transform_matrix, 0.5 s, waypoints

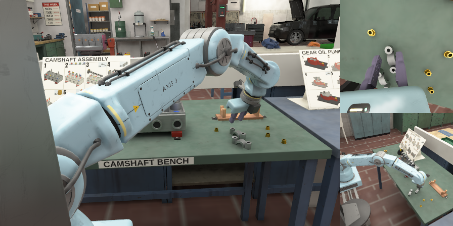R 630 -461 63, 39 18 -90, 43 -90 0, 31. Base. Camera -208 -170 395, 94 -4 -34, -5 -100 -2
matrix: 0.816 0.430 0.387 0.630 0.388 -0.903 0.185 -0.461 0.429 0.000 -0.903 0.063; gripper: 0.031
base: 0.000 0.000 0.000

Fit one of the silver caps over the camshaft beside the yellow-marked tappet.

matrix: 0.818 0.425 0.388 0.635 0.384 -0.905 0.181 -0.447 0.428 0.001 -0.904 0.017
